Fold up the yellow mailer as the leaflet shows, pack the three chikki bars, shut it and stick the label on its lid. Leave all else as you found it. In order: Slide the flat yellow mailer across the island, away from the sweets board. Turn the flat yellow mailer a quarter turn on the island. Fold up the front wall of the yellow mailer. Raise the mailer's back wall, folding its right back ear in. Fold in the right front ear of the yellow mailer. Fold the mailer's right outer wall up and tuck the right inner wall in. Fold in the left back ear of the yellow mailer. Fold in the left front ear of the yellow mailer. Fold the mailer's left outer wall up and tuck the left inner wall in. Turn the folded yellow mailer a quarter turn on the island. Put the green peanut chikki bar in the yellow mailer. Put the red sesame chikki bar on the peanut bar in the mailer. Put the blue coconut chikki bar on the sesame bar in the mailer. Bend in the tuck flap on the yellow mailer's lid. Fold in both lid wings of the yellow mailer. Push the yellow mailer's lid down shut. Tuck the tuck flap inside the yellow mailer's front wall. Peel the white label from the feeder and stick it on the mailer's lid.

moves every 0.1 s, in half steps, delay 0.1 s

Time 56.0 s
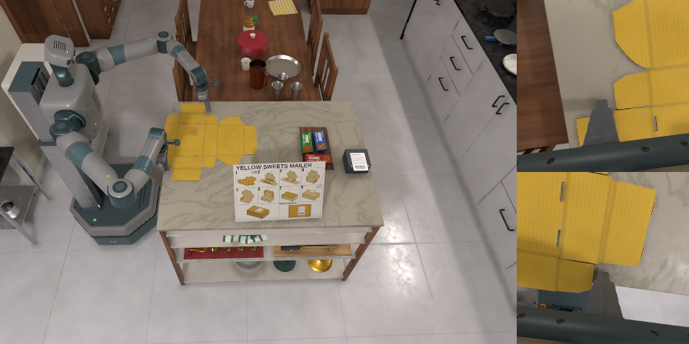C555 R394903539500600500505500400000e370832457 L440903646513599501504500400000e375834711

R498428501e501436502 L498428501e503438497
R498428501e501436502 L498430501e503438497
R498434501e501440502 L498434501e503440497
R498442501e501446502 L498442501e503446497
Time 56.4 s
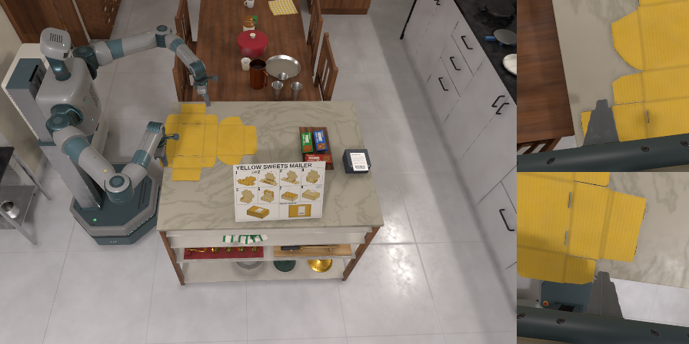C555 R394892539500600500505500400000e370822457 L440892647514599501504500400000e375824711

R498450501e501452502 L498450501e503452497
R498456501e501458502 L498456501e501458497
R498450501e501454502 L498452501e501454497
R498450501e501450502 L498450501e501450497
